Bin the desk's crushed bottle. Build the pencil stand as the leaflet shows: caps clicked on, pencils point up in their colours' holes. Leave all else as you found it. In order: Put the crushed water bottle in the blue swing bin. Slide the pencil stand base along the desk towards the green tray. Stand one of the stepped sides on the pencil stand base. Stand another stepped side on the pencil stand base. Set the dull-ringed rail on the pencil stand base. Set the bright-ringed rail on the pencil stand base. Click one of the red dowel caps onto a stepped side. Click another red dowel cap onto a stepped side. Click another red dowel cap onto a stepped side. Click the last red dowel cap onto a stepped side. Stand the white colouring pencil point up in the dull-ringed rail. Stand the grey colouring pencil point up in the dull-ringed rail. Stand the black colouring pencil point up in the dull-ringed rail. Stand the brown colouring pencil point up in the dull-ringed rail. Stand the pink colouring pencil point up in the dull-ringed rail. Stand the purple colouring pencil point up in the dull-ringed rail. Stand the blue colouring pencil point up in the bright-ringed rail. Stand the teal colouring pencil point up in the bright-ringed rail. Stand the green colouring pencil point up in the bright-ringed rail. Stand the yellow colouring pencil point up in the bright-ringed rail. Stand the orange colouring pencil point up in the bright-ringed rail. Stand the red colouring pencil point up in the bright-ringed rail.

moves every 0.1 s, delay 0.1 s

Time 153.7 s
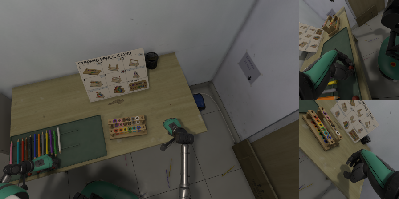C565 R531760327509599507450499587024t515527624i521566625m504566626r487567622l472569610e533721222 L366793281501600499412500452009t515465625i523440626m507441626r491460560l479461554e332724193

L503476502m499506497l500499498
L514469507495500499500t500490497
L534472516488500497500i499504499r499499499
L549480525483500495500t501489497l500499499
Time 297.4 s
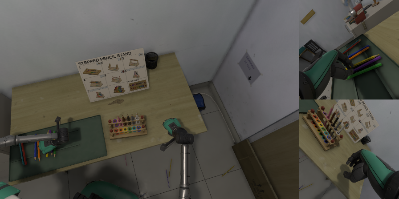C565 R531760327509599507450499587024t515527624i521566625m504566626r487567622l472569610e533721222 L359782310479598503594519529002t515462624i524445625m506445625r490460566l479461560e329697286

L497501499
hold
hold
hold
L498508500501500500500
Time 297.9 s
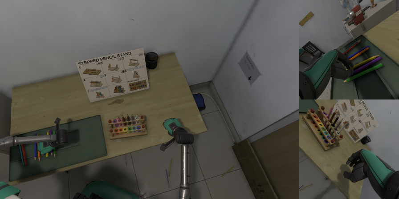C565 R531760327509599507450499587024t515527624i521566625m504566626r487567622l472569610e533721222 L359783310479598503594519528002t515462624i524445625m506445625r490460566l479461560e328697286

L496516500
L496515500
L499509500t500503500i500497500m500497500
L501505500t500505500i500495500m500495500
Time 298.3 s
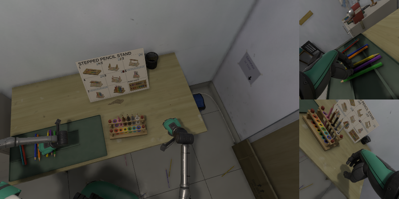C565 R531760327509599507450499587024t515527624i521566625m504566626r487567622l472569610e533721222 L357788310479598504594519528002t515462624i524445625m506445625r490460566l479461560e329699286

L501504500
L500503500
L500503500
L500503500
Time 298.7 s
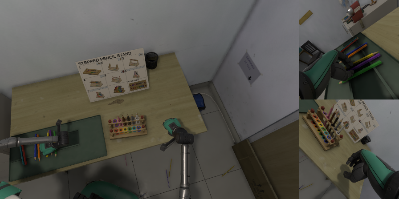C565 R531760327509599507450499587024t515527624i521566625m504566626r487567622l472569610e533721222 L358790310479598504594519528012t515466624i524440625m506440625r490460566l479461560e330700286

L500503499
L500503499
L500503500
L500502500
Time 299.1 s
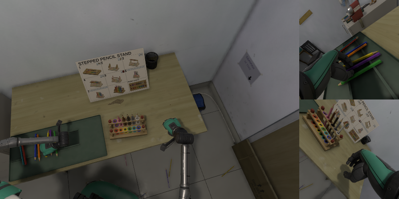C565 R531760327509599507450499587024t515527624i521566625m504566626r487567622l472569610e533721222 L358791310479598504594519528012t515466624i524440625m506440625r490460566l479461560e331701287

hold
hold
Lt500496500i500505500m500505500
hold
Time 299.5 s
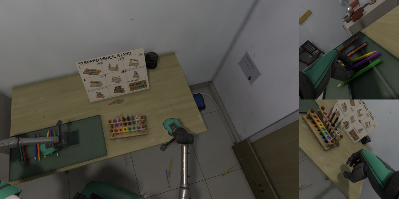C565 R531760327509599507450499587024t515527624i521566625m504566626r487567622l472569610e533721222 L358791310479598504594519528012t515466624i524440625m506440625r490460566l479461560e331701287

Lt500496500i500505500m500505500
Lt500498499i500501499m500501499
Lt500494498i499503499m499503498r500500498l500500498
Li499502499r500500497
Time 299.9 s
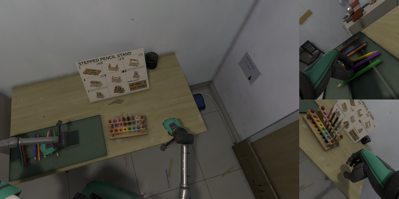C565 R531760327509599507450499587024t515527624i521566625m504566626r487567622l472569610e533721222 L358791310479598504594519528007t515465624i524443625m506443625r490460566l479461560e331701287

Lt501493498i499503499l501500497
Lm500503499r500500497
Lr500500497l501500497
hold
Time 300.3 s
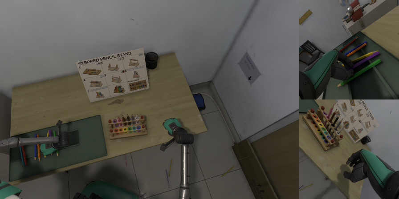C565 R531760327509599507450499587024t515527624i521566625m504566626r487567622l472569610e533721222 L358791310479598504594519528006t515464624i523443625m506443626r490460562l479461556e331701287

hold
L501484500500499500500t501492498i499505499m500504498r500499498l500499498
L503467501500497498500m500505498r500499498
L513458506500492492500r500499497l500499498
